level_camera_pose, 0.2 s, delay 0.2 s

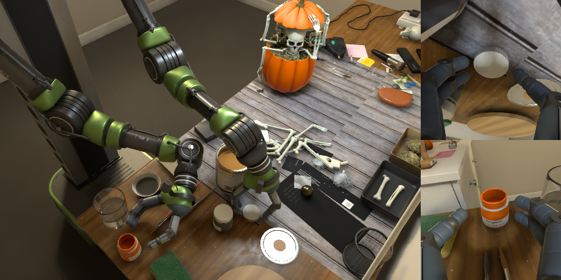R -170 741 358, -71 25 -66, -68 0 73, 64, tips 0 -41 145, 12 40 147, -12 40 147. L 111 775 437, -13 97 -23, 96 6 -28, 59, tips 0 39 145, 12 -37 146, -12 -37 146. Camera 801, 0 75 67, 100 0 0
R457685339429525434432500573064t500500500i500500500m500500500 L528694359487597477596506472059t500500500i500500500m500500500

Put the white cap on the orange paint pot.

L527695359488597477596506472042t500488499i500511499m500511499
